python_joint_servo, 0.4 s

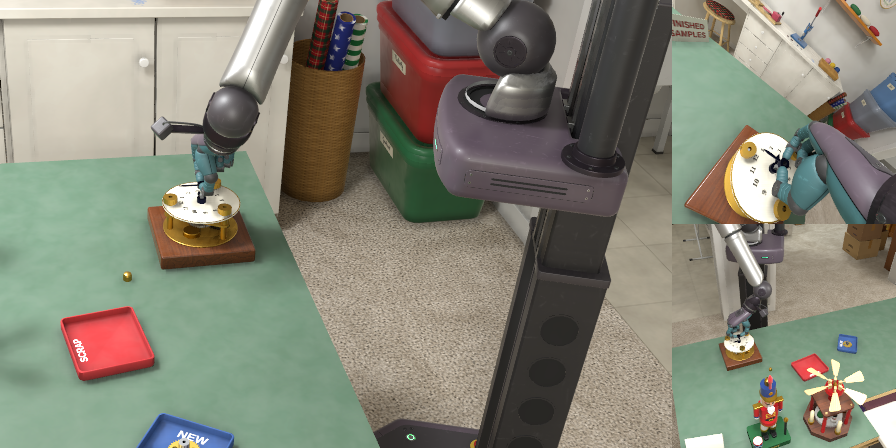R joints 13 63 33 103 85 -64 -29, 524 -9 104, 1 -2 -100, 38 -92 3, 4, tips 18 33 106, 18 59 108, 6 44 64, -10 41 58, -21 40 52. Torso joints 847. Base. Camera 260 1416 977, 2 -84 -54, -99 -9 11
arm.servo_j([0.231, 1.104, 0.573, 1.800, 1.486, -1.110, -0.513])
arm.gripper.move(0.004)
arm.move_thumb(0.018, 0.033, 0.106)
arm.move_index(0.018, 0.059, 0.108)
arm.move_middle(0.006, 0.044, 0.064)
arm.move_ring(-0.010, 0.041, 0.058)
arm.move_little(-0.021, 0.040, 0.052)
torso.move(0.847)
base.move(0.000, 0.000, 0.000)

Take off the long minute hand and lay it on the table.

arm.servo_j([0.196, 1.116, 0.594, 1.774, 1.508, -1.140, -0.519])
arm.gripper.move(0.000)
arm.move_thumb(0.018, 0.035, 0.105)
arm.move_index(0.019, 0.054, 0.106)
arm.move_ring(-0.011, 0.042, 0.057)
arm.move_little(-0.021, 0.041, 0.052)
